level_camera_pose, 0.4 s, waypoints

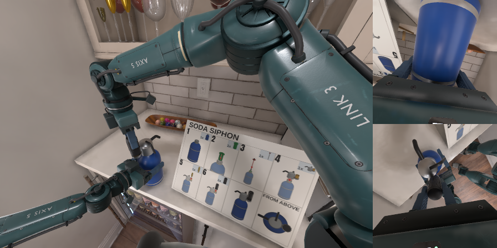R -179 276 306, 0 100 0, 63 0 -78, 34. L -145 421 351, 52 21 83, -85 0 53, 90. Base. Camera 528, 0 56 83, 100 0 0
R455569327500600500563500422034 L464605338552521583415500553090 B500500500

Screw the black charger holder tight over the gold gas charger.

R455570327501600500563500423045 L464605338552521583415499553075
